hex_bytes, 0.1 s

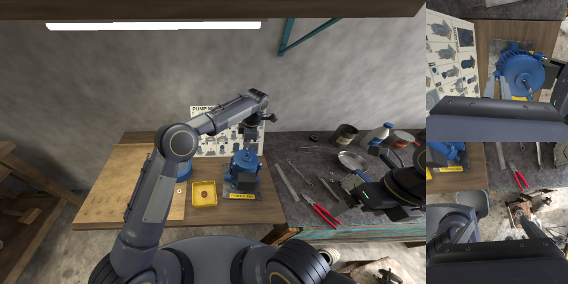R 372 404 132, 0 100 0, 100 0 3, 104. L 148 497 457, 0 100 0, -4 0 -100, 10. Base. Camera 1575, 0 73 69, 100 0 0

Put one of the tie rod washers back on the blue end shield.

8008008008008008000E08047FF82C800800800F32800800800
